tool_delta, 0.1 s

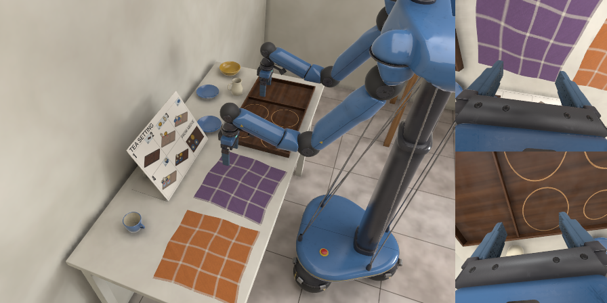R 175 1157 1585, 0 100 0, -34 0 -94, 94. L -9 1118 1077, 0 100 0, -34 0 -94, 94. Base. Camera 1306, -1 72 70, 100 2 0

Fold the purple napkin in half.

R499501500500500500500 L499501501500500500500 B525549497
